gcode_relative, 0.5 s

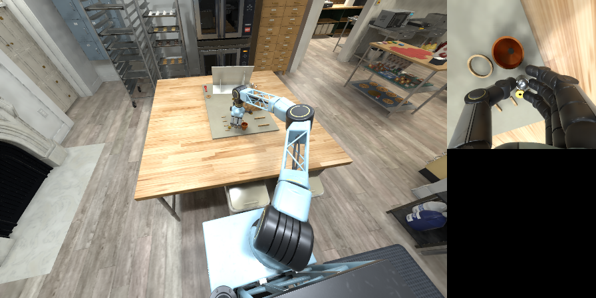R 901 -128 978, 0 0 -100, -86 52 1, 21, tips 0 -21 175, 30 15 176, 0 23 178, -30 15 176. Base. Camera 15 186 1790, 62 -14 -77, -22 -98 0

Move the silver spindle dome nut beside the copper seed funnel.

G91 G1 X-12.6 Y-62.4 Z63.6 A0.0 B0.0 C0.0 S6.1
M100 (thumb) 0.0 -1.4 1.8
M100 (middle) 0.0 1.6 0.8
M100 (ring) 0.0 -0.4 0.9
